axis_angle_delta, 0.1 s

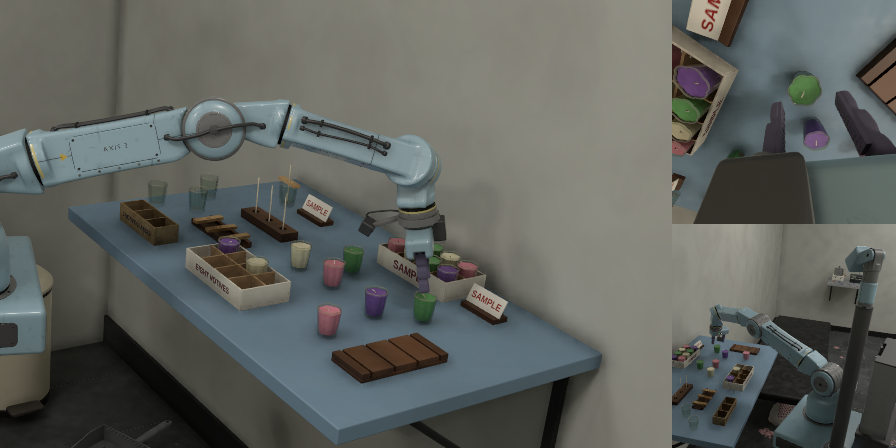R 798 -180 81, 22 -10 -97, -42 -91 0, 51. Base. Camera 20 -1760 806, 34 87 -35, 94 -32 11

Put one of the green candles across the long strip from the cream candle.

position: 0.2 -0.2 -1.3; rotation: 0.11 -0.81 -0.58 0.2
base: 0.0 0.0 0.0
